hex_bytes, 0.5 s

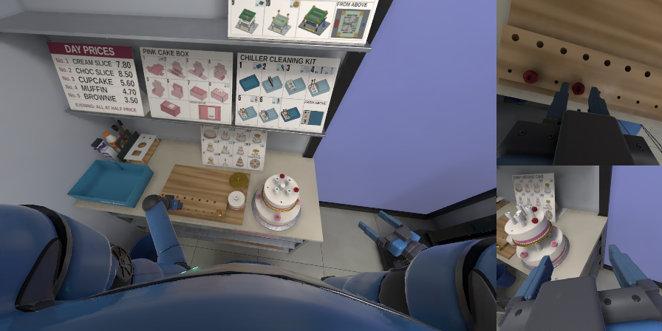R 483 649 197, -36 41 84, 92 -1 40, 94. L -387 860 343, 3 94 35, 100 -1 -7, 35. Base. Camera 940, 0 82 58, 100 0 0

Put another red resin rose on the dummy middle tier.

8008008008008008000007F4802818800800800A1A800800800
